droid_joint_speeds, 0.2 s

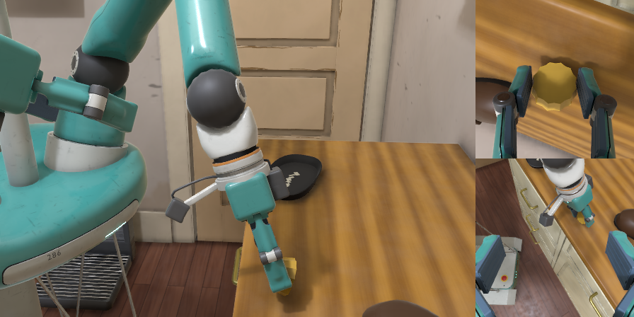R joints 7 18 91 37 78 66, 480 -139 286, 2 83 -55, 99 5 11, 96. L joints -21 45 100 -57 30 110, 578 36 42, 41 -2 -91, -63 72 -30, 45. Torso joints 537. Camera 864 -416 448, -55 72 -42, 80 60 -1

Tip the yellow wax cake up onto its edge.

[0.00, 0.00, 0.00, 0.00, 0.00, 0.00, 0.00, -0.13, 0.07, 0.15, -0.92, 0.15, 0.44, 0.60, 0.000]
